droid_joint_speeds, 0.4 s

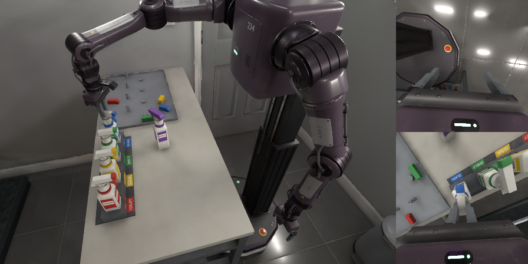R joints 89 17 -107 44 -77 11 143, 634 -207 1053, 0 0 -100, 42 91 0, 16. L joints -22 20 -58 34 8 -5 59, -59 281 568, -1 0 -100, 0 100 0, 110. Torso joints 904. Base. Camera 453 595 1625, -20 -70 -69, -96 28 0

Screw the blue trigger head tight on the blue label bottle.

[0.00, 0.01, 0.02, 0.01, -0.01, -0.02, 0.61, 0.53, 0.00, 0.01, 0.00, 0.01, 0.00, -0.01, 0.00, 0.00, -0.001, 0.000, 0.000, 0.000]
